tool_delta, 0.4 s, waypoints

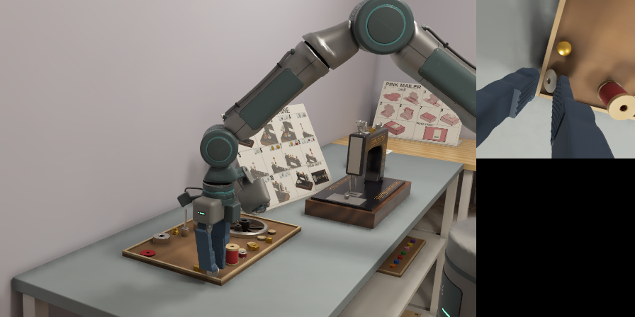R -20 483 1112, 1 100 1, 50 -2 87, 20. Base. Camera 521, 1 23 97, 100 -5 0

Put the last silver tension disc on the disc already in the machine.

R500490514501500500496 B500500500
